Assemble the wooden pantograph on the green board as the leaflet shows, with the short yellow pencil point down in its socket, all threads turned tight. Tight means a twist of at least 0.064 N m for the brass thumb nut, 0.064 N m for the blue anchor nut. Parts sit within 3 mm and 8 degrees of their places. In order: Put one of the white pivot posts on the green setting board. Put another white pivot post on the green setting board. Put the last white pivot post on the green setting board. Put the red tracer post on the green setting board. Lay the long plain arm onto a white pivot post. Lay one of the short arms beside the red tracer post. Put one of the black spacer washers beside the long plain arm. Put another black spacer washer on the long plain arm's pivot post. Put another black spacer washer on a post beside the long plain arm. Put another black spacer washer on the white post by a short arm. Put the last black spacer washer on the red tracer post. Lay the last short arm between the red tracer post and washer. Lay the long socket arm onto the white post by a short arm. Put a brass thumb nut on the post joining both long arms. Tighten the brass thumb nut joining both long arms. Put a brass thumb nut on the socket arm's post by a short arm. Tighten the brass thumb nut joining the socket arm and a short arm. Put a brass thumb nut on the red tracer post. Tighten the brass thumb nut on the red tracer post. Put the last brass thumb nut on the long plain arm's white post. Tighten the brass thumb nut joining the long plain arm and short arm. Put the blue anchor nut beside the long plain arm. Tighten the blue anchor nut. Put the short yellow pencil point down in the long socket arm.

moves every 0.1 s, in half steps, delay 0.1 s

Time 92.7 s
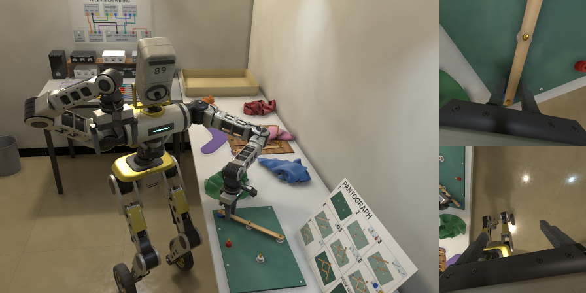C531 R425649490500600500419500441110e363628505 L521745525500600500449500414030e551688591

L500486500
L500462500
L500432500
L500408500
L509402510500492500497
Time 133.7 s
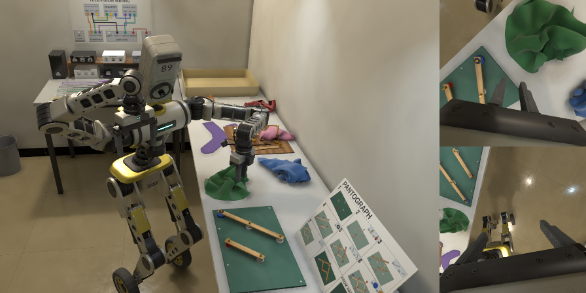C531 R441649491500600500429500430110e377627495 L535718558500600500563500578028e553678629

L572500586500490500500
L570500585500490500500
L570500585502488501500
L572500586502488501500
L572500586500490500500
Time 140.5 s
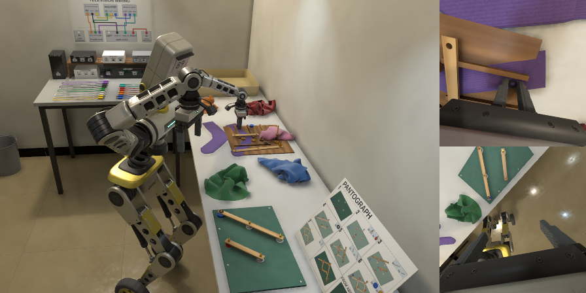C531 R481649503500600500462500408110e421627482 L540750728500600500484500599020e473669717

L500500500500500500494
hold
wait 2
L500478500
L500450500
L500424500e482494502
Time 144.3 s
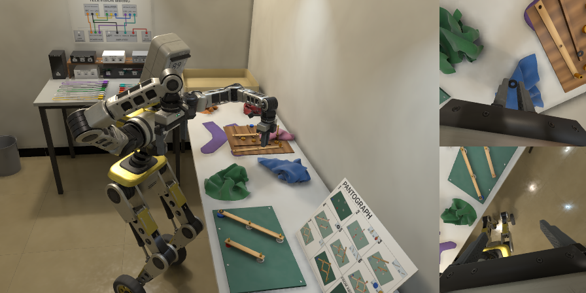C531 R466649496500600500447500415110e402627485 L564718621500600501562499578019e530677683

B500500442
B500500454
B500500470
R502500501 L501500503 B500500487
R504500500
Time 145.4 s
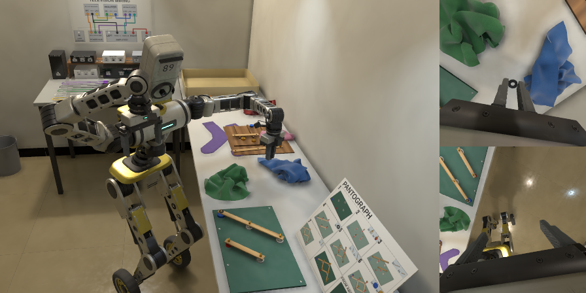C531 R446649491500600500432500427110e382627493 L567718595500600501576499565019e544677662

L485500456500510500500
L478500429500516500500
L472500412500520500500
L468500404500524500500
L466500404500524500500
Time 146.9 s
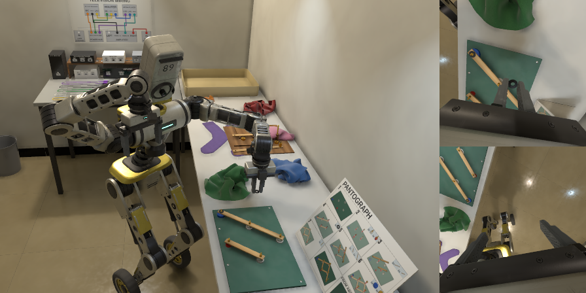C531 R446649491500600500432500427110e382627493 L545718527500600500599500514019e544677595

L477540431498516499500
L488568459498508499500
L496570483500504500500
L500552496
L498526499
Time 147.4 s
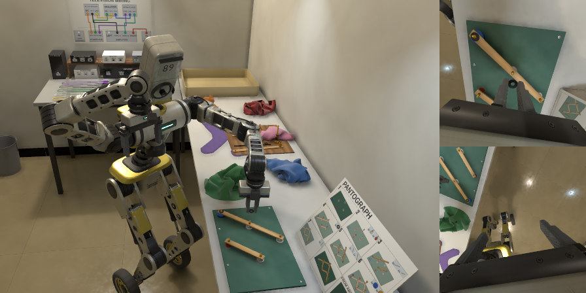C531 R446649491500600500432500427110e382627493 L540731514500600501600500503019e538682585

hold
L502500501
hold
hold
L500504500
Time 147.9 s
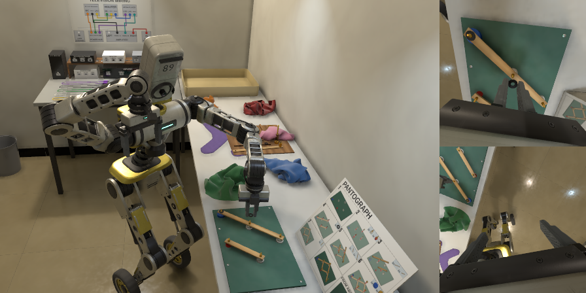C531 R446649491500600500432500427110e382627493 L540733514500600500600500503019e538683586

L500510500
L499512502
L499512502
L502512501
L500512500
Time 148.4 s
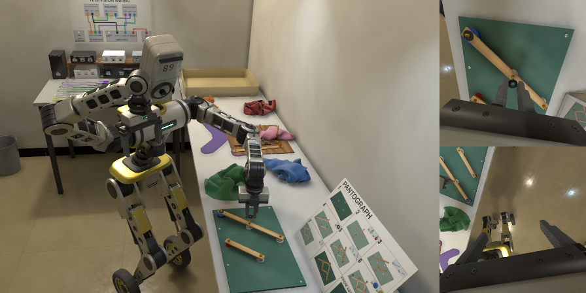C531 R446649491500600500432500427110e382627493 L540736514500600500600500503019e538684586

L500512500
L500512500
L500510500
L500510500500500500490
L500512500
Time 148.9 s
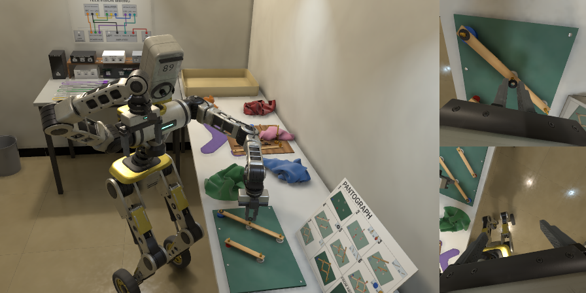C531 R446649491500600500432500427110e382627493 L540739514500600500600500503019e538686586

L500512500
L500512500
L500512500
L500512500
L500510500
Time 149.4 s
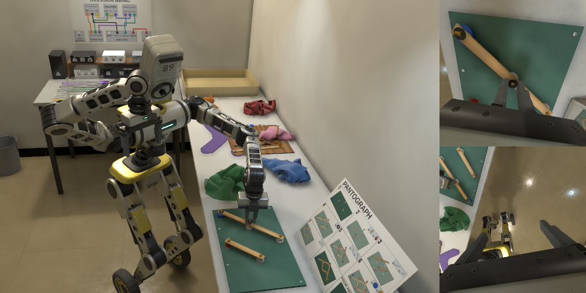C531 R446649491500600500432500427110e382627493 L540742514500600500600500503019e537687586

L500510500
L500510500
L500508500
hold
hold
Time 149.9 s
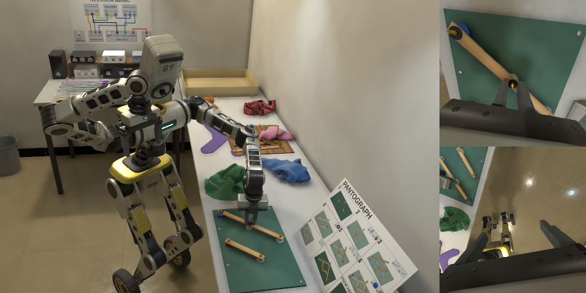C531 R446649491500600500432500427110e382627493 L540744514500600500600500503019e537688586

L500500500500500500511
hold
hold
hold
L500496500
L500478500
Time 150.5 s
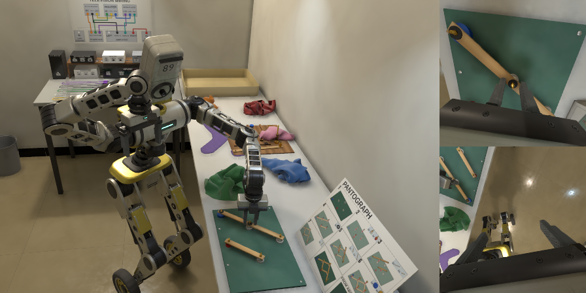C531 R446649491500600500432500427110e382627493 L540744514500600500600500503030e537688586

L500454500
L500424500
L500406504500500500497
L507408526500504500497
L512422554500510500500
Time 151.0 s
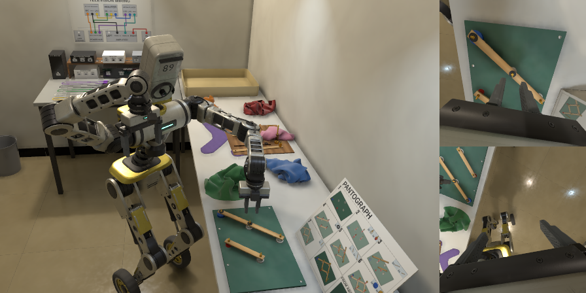C531 R446649491500600500432500427110e382627493 L540727515500600500600500503030e538681586

L518452582500516500500
L522482598501518503500
L526500606501520503500
L523502607502520501500
L522502609502520501500
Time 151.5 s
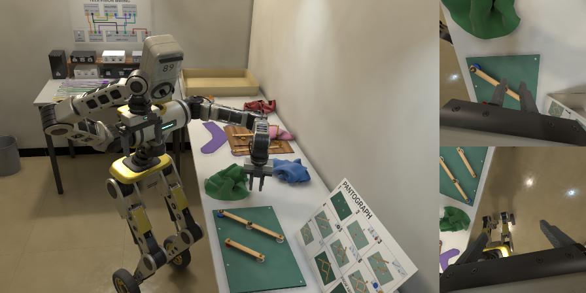C531 R446649491500600500432500427110e382627493 L546718538500600499599500488027e549678606

L522502609502520501500
L525502608502522501500
L523502607502522501500
L523502607499520502500
L525502608499520502500
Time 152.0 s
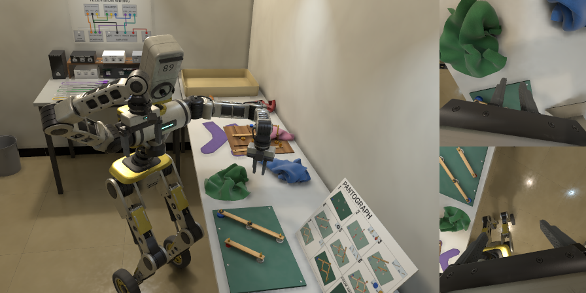C531 R446649491500600500432500427110e381627493 L552718570500600499595499467027e551679641

L525502608502520501500
L523500607502520501500
L522500605502520501500
L524500606500520500500
L523500607500520500500
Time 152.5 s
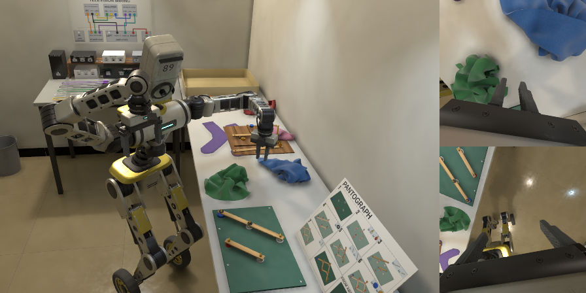C531 R446649491500600500432500427110e382627493 L558718596500600499588500452027e544677663

L523500607500520500500
L524500606502520501500
L524500606502520501500
L523500607500520500500
L523500607500520500500e438484549
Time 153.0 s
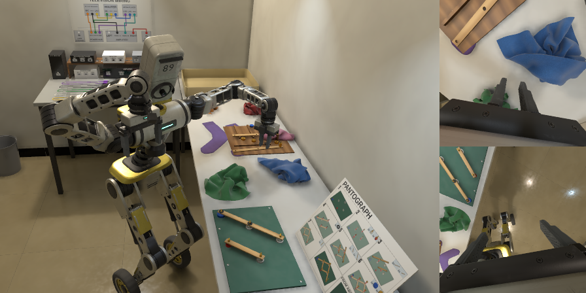C531 R446649491500600500432500427110e382627493 L564718627500600499576500435027e524670687

L524500606502520501500e444492541
L524500606500522500500
L525500608501522498500
L523500607503520499500
L524500606502520501500
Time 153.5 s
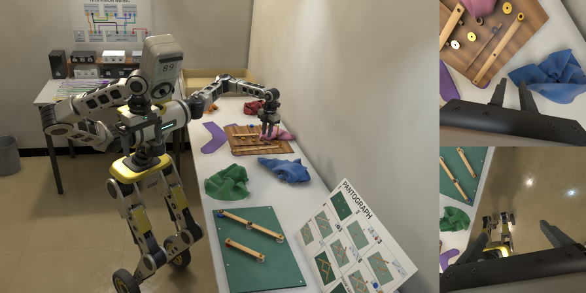C531 R446649491500600500432500427110e381627493 L570718653500600499564499423027e512668695

L524502606500520500500e474498512
L523516601500520500500e479504509
L521534591501520498500
L513564561503514499500
L506586530
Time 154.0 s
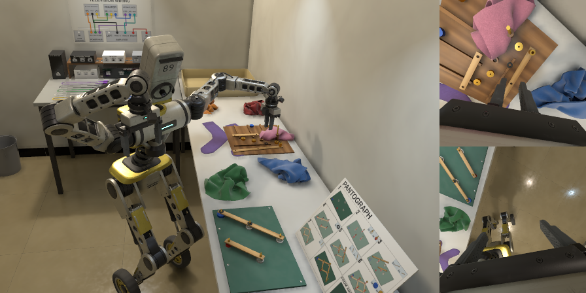C531 R446649491500600500432500427110e382627493 L575723679500600499549499413027e506667698

L503580508
L502556501
L498528499
L498510499
hold
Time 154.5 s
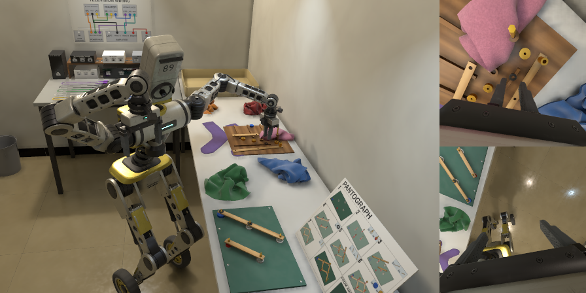C531 R446649491500600500432500427110e382627493 L576739681500600500548500412027e507668697

hold
L503518499
L503536499e510512497
L501542498
L501536498
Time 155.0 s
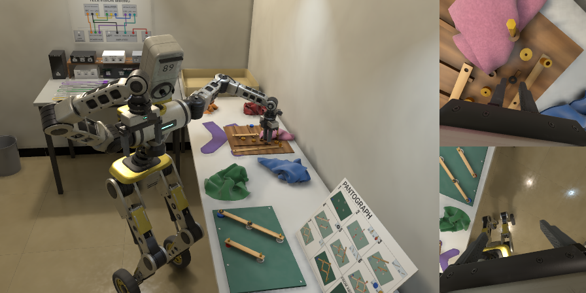C531 R446649491500600500432500427110e382627493 L576744681500600500548500412027e508669697

L497524501500498500500
L500512500
hold
hold
L500500500500500500492
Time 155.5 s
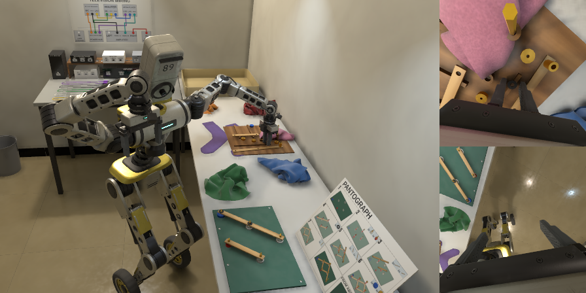C531 R446649491500600500432500427110e381627493 L576748681500600500549500413027e509669696

hold
hold
hold
L500500500500500500495
hold
hold
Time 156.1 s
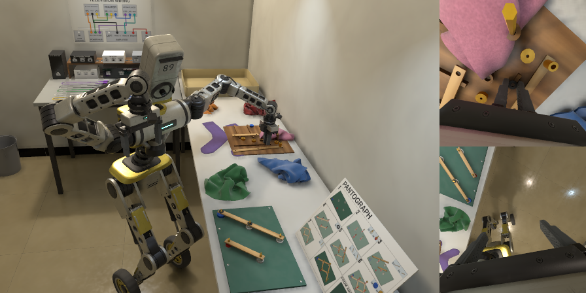C531 R446649491500600500432500427110e381627493 L576748681500600500549500413018e509669696

hold
L499478502
L499454502
L498430499
L499414497
L496406488e485494505
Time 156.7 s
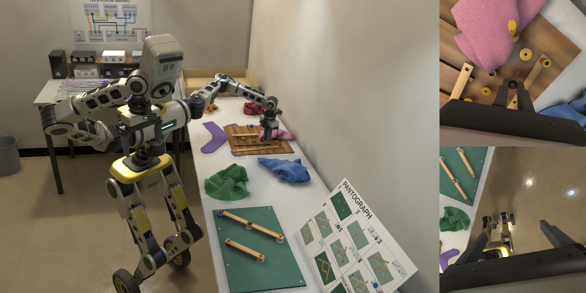C531 R446649491500600500432500427110e381627493 L576739681500600500549500413018e507668697

L490410477e492500503
L478428451499506502500
L469452430500512500500
L461478417500514500500
L460492410499512502500
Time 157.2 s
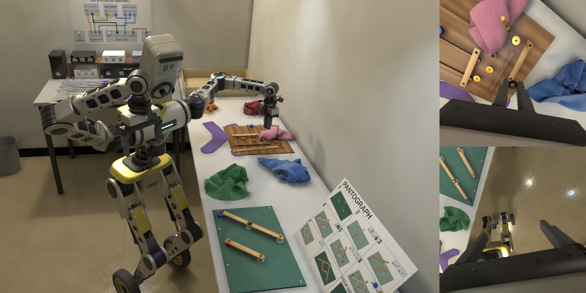C531 R446649491500600500432500427110e381627493 L572719671500600500545500411018e504667698

L460500410499510502500e512506496
L462502415499510502500e517508494
L470500433498508499500e518508492
L479500453500506500500
L490500477
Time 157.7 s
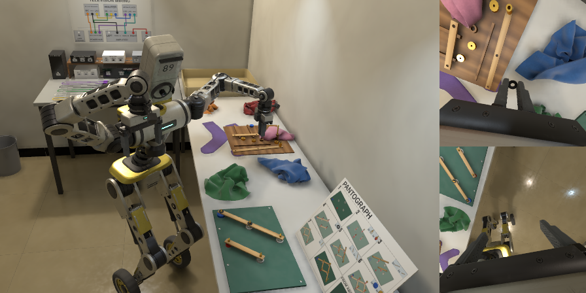C531 R446649491500600500432500427110e382627493 L561718648500600500536500407018e508668697

hold
L500500500497500501500
hold
L500500500500500500500
hold
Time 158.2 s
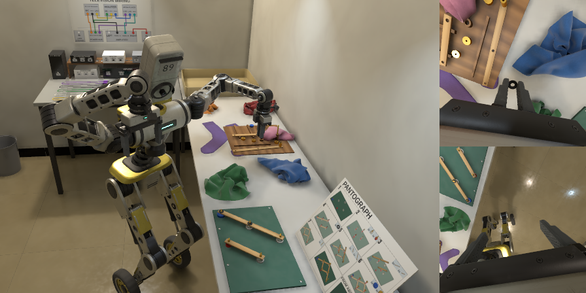C531 R446649491500600500432500427110e381627493 L561718646500600500535500406018e509668696

B500500494
B500500484
B500500472
R498500499 B500500461
L501500498 B500500450
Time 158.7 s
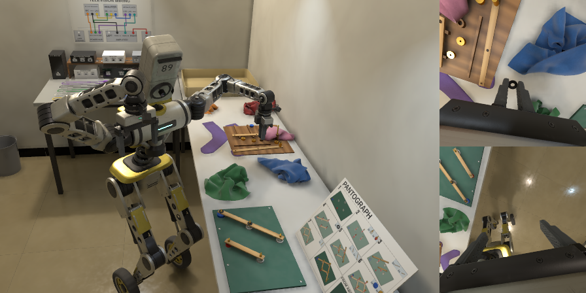C531 R441649491500600500429500430110e377627495 L563718641500600500531500405018e513668693

B500500441
L501500498 B500500434
R498500499 B500500428
B500500424
B500500421
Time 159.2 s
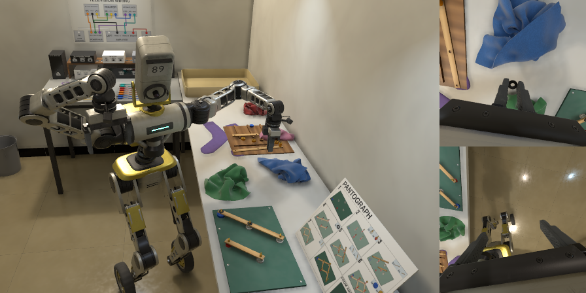C531 R414649491500600500413500450110e351627514 L570718606500600500507500400018e537668666

B500500420
B500500421
B500500425
B500500430
B500500436
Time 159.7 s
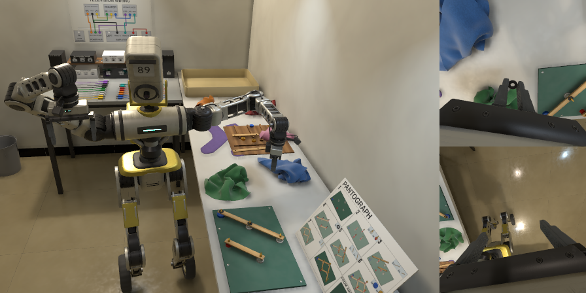C531 R387649499500600500403500474110e334627535 L567718569500600500480500402018e550668639

B500500444
B500500453
R502500501 B500500463
L502500501 B500500474
R503500499 B500500487
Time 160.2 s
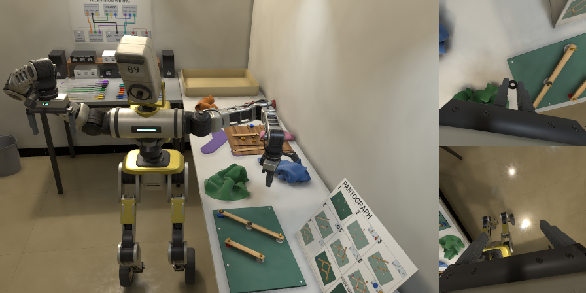C531 R369649510500600500400500494110e324627555 L559718543500600500461500408018e556668615

L501500503
hold
hold
hold
L505500476500502500500
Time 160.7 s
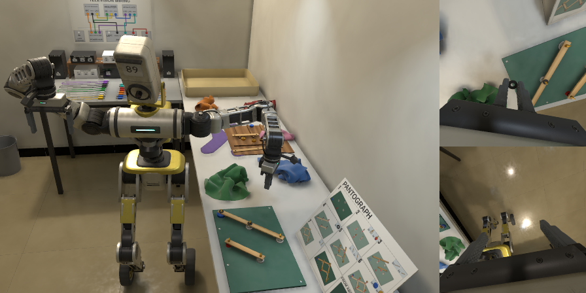C531 R367649511500600500400500496110e323627558 L558718541500600500459500409018e556668613

L510500450500504500500
L516502425500508500500
L521500407500510500500
L522500397500510500500
L524500393499510497500
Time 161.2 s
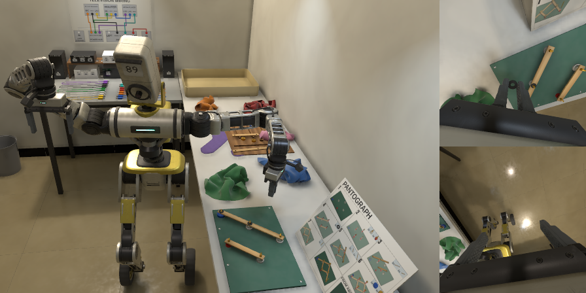C531 R367649511500600500400500496110e323627558 L562718524499600501454500411018e561671592

L523502395499512497500
L522510399498510499500
L517540423498508499500
L513566449
L507568477499502497500
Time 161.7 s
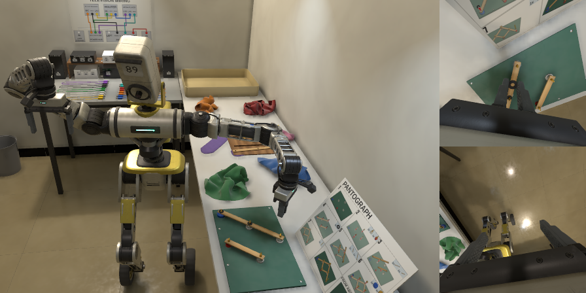C531 R367649511500600500400500496110e323627558 L567722500499600500447500415018e560676571

L503552493
L500530500
hold
hold
hold
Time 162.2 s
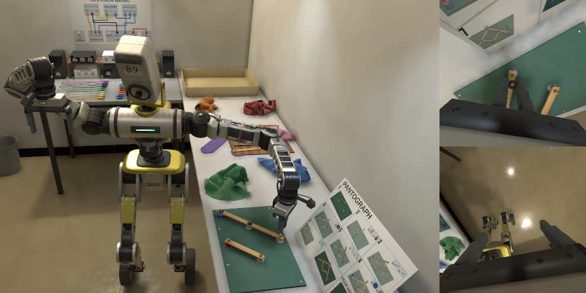C531 R367649511500600500400500496110e323627558 L568733498500600500446500416018e559679569

L500502500
L502506501
L502510501
L500512500
L500512500
L500512500
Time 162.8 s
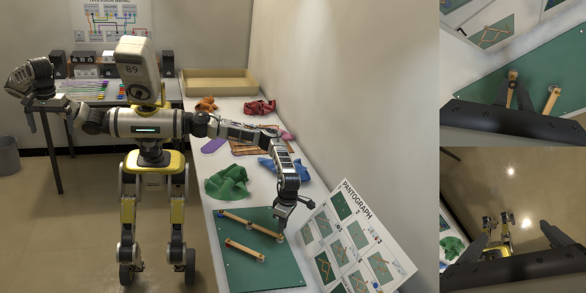C531 R367649511500600500400500496110e323627558 L568735498500600500446500416018e559679569

L500512500
L500512500
L500512500
L499512502
L499510502500500500490
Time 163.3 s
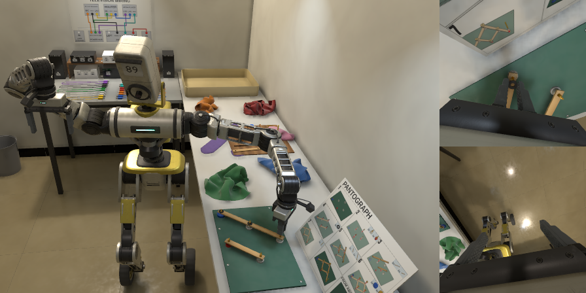C531 R367649511500600500400500496110e323627558 L568738498500600500446500416018e559680569

L502510501
L500510500
L500512500
L500512500
L500512500
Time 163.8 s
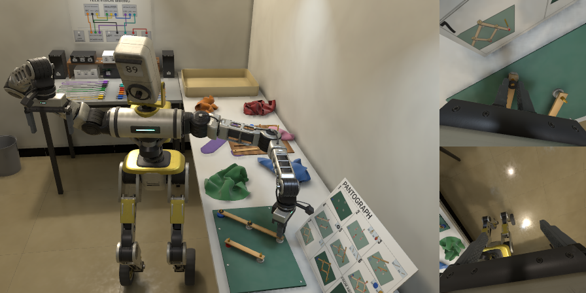C531 R367649511500600500400500496110e323627558 L568741498500600500446500416018e559680569

L500512500
L500510500
L500510500
L500500500
hold
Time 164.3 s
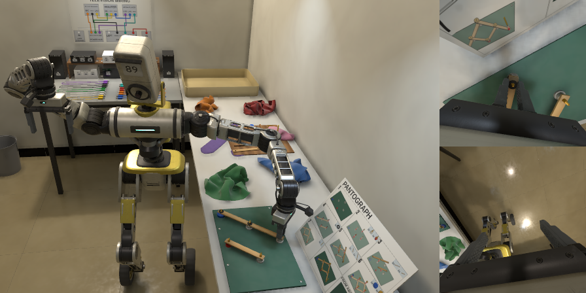C531 R367649511500600500400500496110e323627558 L568743498500600499446500416018e559681569

hold
hold
hold
hold
L500502500
L500506500
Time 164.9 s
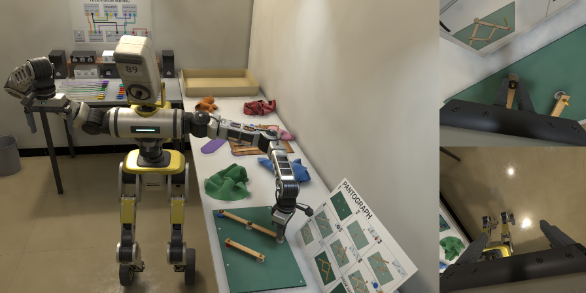C531 R367649511500600500400500496110e323627558 L568742498500600500446500416018e559681569

L500508500
L500512500
L500502500500500500500
hold
hold
